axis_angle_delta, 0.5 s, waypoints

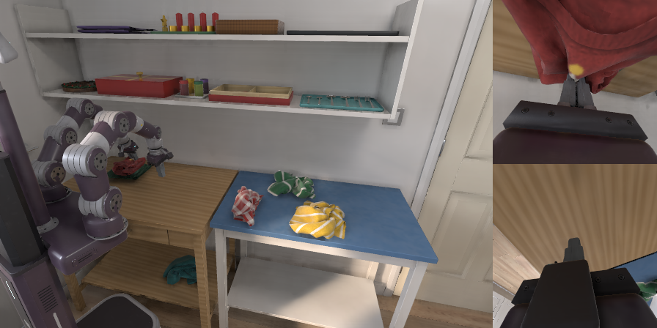R 442 -30 937, 13 6 -99, 98 17 14, 0. L 583 380 870, 42 16 -89, -38 93 -1, 7. Base. Camera -325 -1002 1537, 77 49 -42, 54 -84 1

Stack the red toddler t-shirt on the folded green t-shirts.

right position: -5.0 18.0 -3.8; rotation: 0.72 -0.62 0.32 22.0
left position: 0.3 0.1 0.0; rotation: 0.09 -0.96 -0.26 0.6; gripper: 0.5
base: 0.0 0.0 0.0
